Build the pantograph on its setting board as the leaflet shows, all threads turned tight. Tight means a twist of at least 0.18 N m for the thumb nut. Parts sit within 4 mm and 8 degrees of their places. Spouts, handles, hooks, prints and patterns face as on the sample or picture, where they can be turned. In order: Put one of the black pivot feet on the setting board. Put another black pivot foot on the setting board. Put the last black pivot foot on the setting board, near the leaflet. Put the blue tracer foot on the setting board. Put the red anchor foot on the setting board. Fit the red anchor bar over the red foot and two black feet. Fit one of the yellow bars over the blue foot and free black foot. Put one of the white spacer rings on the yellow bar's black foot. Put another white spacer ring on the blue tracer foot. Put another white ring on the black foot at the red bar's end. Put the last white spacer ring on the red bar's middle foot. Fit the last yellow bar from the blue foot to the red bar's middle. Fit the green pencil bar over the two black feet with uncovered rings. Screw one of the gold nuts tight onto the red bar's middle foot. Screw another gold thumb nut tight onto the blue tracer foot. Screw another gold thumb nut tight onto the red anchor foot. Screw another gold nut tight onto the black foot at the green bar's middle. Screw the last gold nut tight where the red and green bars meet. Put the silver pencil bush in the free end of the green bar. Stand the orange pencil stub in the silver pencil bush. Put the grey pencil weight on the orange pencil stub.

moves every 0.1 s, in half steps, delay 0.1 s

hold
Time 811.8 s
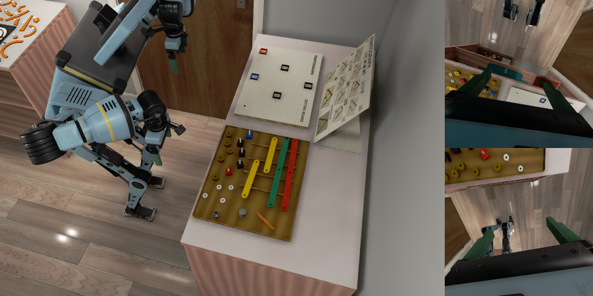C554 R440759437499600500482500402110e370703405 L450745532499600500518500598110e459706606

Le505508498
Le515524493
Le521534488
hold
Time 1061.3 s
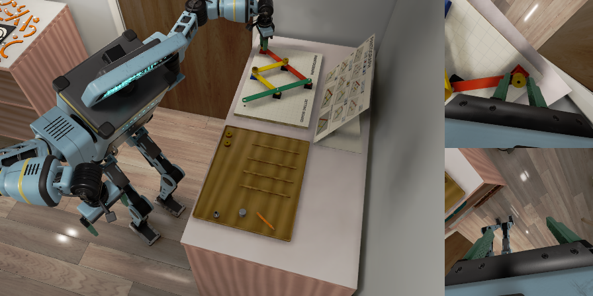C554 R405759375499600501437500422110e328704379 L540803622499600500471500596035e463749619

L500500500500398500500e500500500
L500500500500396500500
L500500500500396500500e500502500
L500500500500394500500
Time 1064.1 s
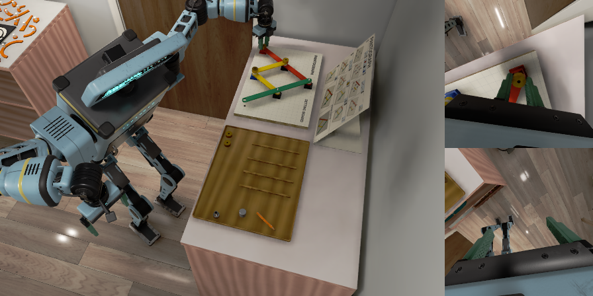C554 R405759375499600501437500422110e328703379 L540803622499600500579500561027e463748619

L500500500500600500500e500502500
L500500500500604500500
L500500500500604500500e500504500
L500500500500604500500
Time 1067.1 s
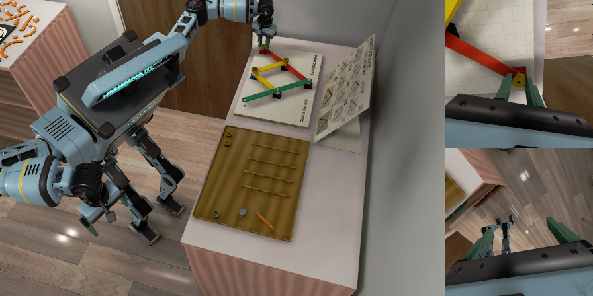C554 R405759375499600501437500422110e328704379 L540803622499600500422499563028e463749618

hold
hold
L500500500500502500510
hold
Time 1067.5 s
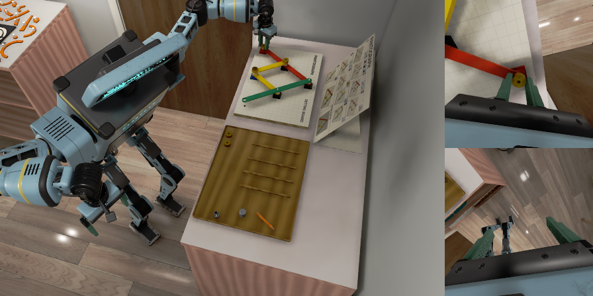C554 R405759375499600501437500422110e328704379 L540803622499600500428499570027e464749618

hold
hold
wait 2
L498474499
L496450492500496500500e497500501
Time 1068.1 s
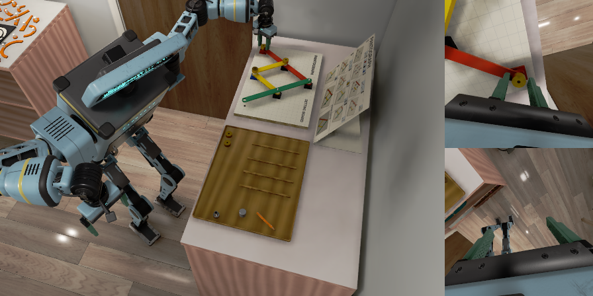C554 R405759375499600501437500422110e328704379 L540803622499600500429499570037e464749618

L485450459500486500500
L474464423500476500500
L468478406500470500500
L465488401500468500500e483504505
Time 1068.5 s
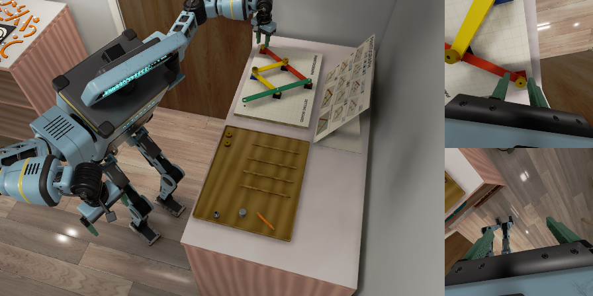C554 R405759375499600501437500422110e328703379 L537794613499600500422500563037e461748619

L465496401499468502500e493504502
L465498401497468501500e500504500
L466500399497470501500e507502498
L466500399498470499500e514502497
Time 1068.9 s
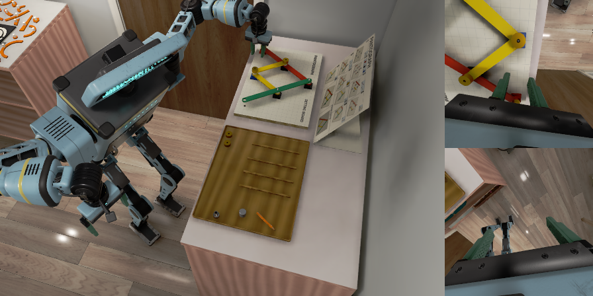C554 R405759375499600501437500422110e328704379 L530792592499600500410499543037e459748620

L467500397500468500500e521500495
L466502399499468502500e531498490
L465502401499470502500e539500486
L465500401497470501500e547504481
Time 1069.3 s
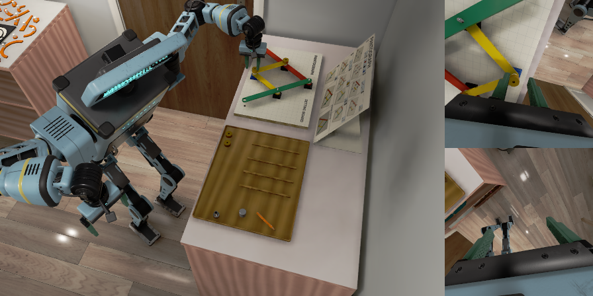C554 R405759375499600501437500422110e328704379 L523792570499600501402499521037e464748618

L466500399498468499500
L465500401500468500500
L465500401499468502500
L466500399497468501500
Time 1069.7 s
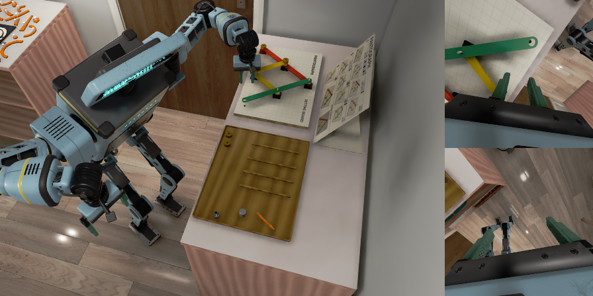C554 R405759375499600501437500422110e328703379 L515792548500600501400500498037e476748613

L467500401498470499500
L467500401500470500500
L465500401500468500500
L465502401500468500500
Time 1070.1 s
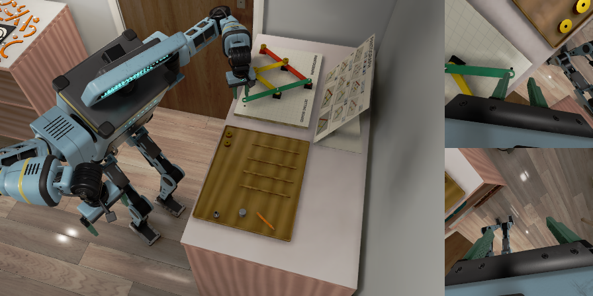C554 R405759375499600501437500422110e328703379 L508792526500600501403500475037e494749600

L467502401499468502500
L468504399497468501500e564504398
L467512401498468499500e554498396
L466520405500470500500
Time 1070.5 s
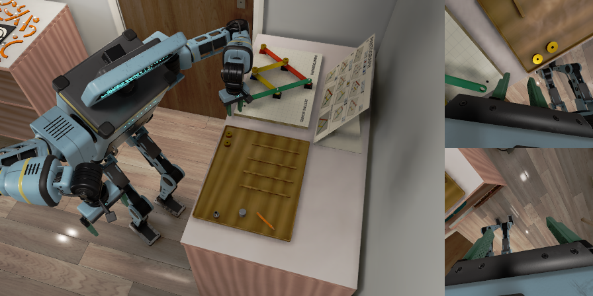C554 R405759375499600501437500422110e328703379 L501793504499600501412500453037e510751579

L469536415500470500500
L475552427500472500500
L485550454498478499500
L493540478498486499500
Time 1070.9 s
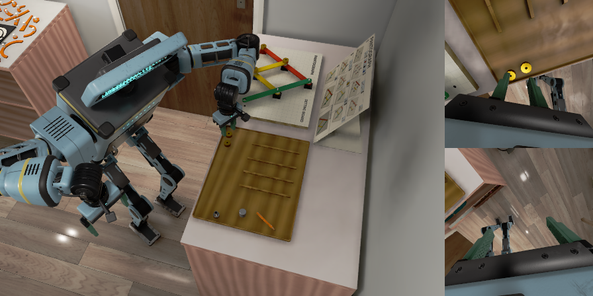C554 R405759375499600501437500422110e328703379 L494800485500600502424501435037e518754557

L498524495498492499500
L501512498
hold
hold
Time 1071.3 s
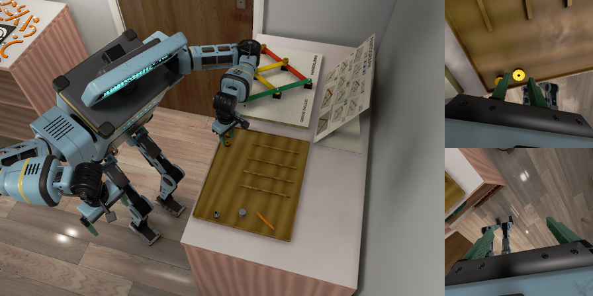C554 R405759375499600501437500422110e328703379 L493806482500600501429501429037e518758554

hold
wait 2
L499520502
L499538502
L500532500
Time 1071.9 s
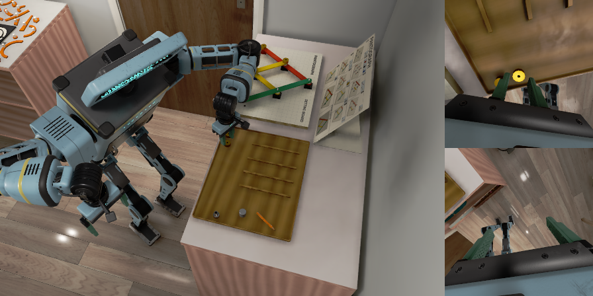C554 R405759375499600501437500422110e328703379 L494808482500600501429501429037e518758555

L500518500
L500508500
hold
hold
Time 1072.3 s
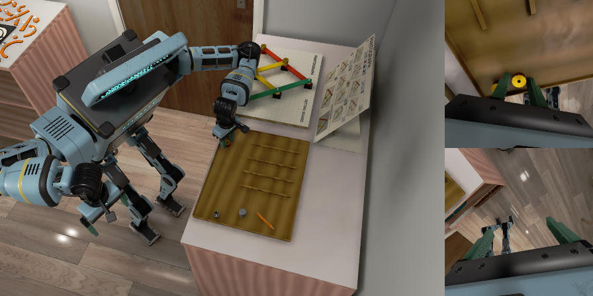C554 R405759375499600501437500422110e328703379 L494813483500600501429501429037e518761555

L500500500500498500485
hold
hold
hold
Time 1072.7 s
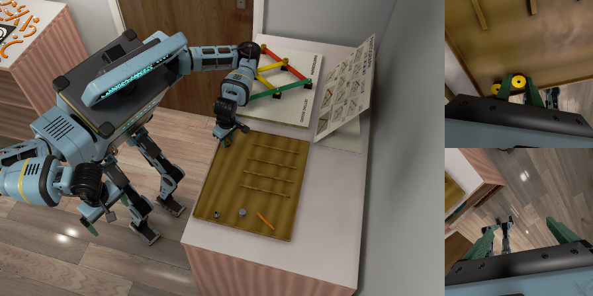C554 R405759375499600501437500422110e328703379 L494813483500600501430501429027e518761555

hold
L500500500500500500494
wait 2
L500472500
L501444503500496500500
L514428515500484500500e499460515
L529422532501470503500
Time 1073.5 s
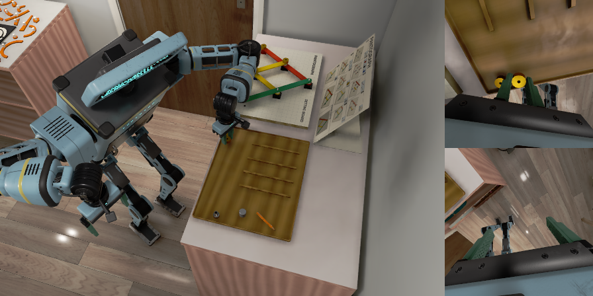C554 R405759375499600501437500422110e328703379 L494805483500600501432501427027e518758555

L546436550499464502500
L556456563500464500500
L564472570500464500500
L567482575502462501500
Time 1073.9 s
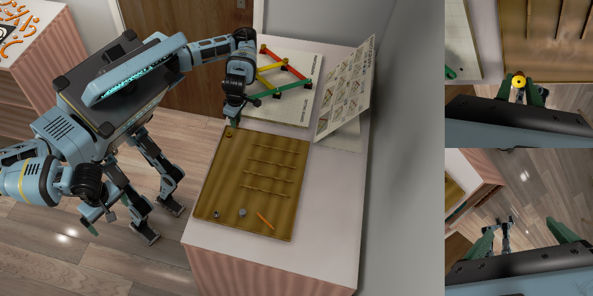C554 R405759375499600501437500422110e328703379 L504793494499600500453500412027e515752567

L569492575503464499500
L569498575501464498500
L567500575500464500500
L567500575500464500500
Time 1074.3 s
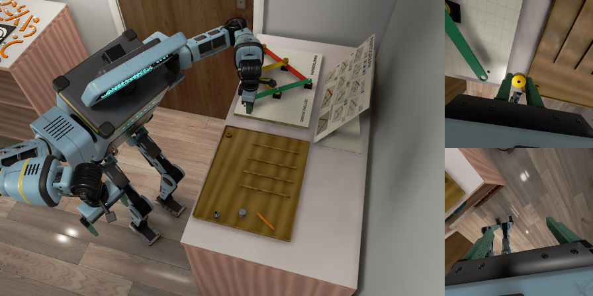C554 R405759375500600501437500422110e328703379 L519791511499600500480500402027e507751584

L567500573501464498500
L567500575501464498500
L567502575500464500500
L569504575500464500500
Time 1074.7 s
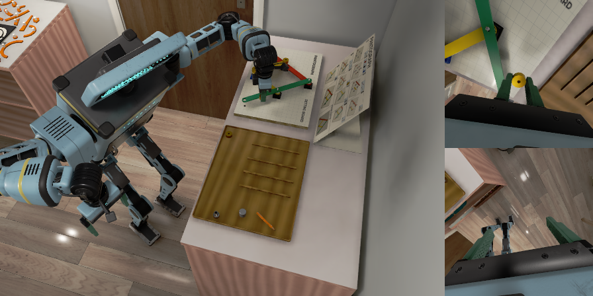C554 R405759375500600501437500422110e328703379 L533791528499600500507500400027e500750594

L567508573501464498500
L561512566501466498500
L546516550502474501500
L528518533502482501500
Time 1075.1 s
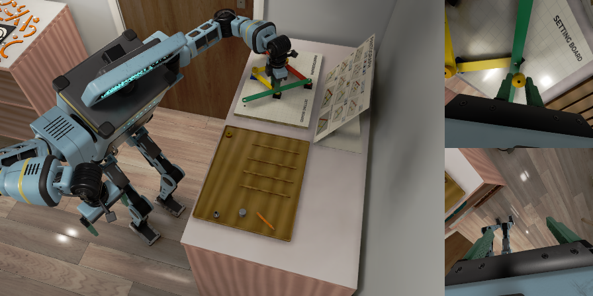C554 R405759375499600501437500422110e328703379 L547794543499600500533500405027e496750598

L514512514501490498500
L507506505
hold
L498502499
